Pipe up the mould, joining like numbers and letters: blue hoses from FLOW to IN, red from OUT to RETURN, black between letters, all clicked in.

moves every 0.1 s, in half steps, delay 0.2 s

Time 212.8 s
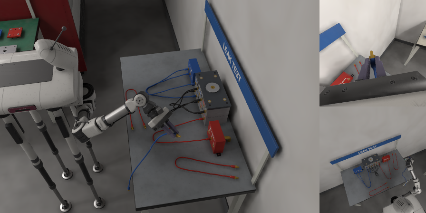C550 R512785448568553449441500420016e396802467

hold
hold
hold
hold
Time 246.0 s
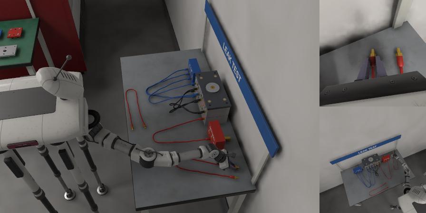C550 R602902471565576499498500400014e476847455

hold
R501500498
R493478501
R482448505
R465420508
R449410509503498499500
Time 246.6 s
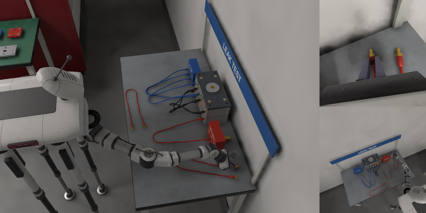C550 R601899472565576498497500400014e474844452

R429414514509498500500
R410422521513496500500
R393432528513494500500
R384442533516494499500e422462427
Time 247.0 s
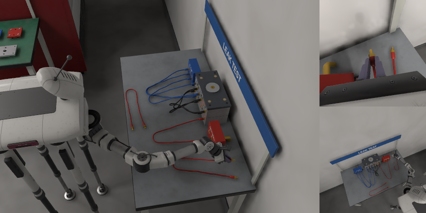C550 R588881474565576502498504400014e464834437

R382448541518494500500e424470437
R386452551518494500500
R396458572519494498500
R409470591521494499500
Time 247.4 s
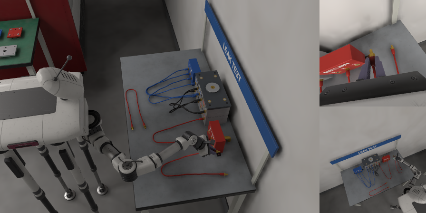C550 R564868481566574513502515401014e448827423

R426484611520494501500
R440494624520494501500
R452500632518494500500
R459504631518494500500
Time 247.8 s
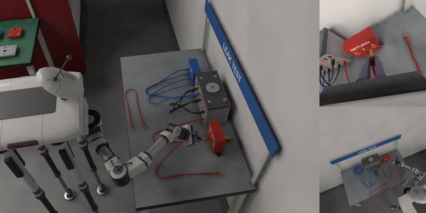C550 R545863502566571525506529404014e446828421

R459504631518494500500e553514541
R460504629516496499500e557516548
R461506630515496501500e562518556
R466512626515496501500e560524560
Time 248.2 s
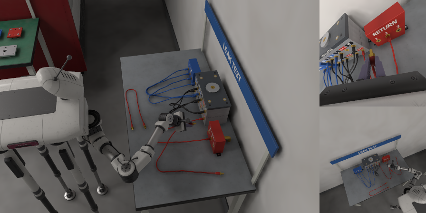C550 R536863530565567537510541409014e457831430

R483524612513496500500e556532563
R503536595511498501500e552538563
R518542573509498500500
R527548555
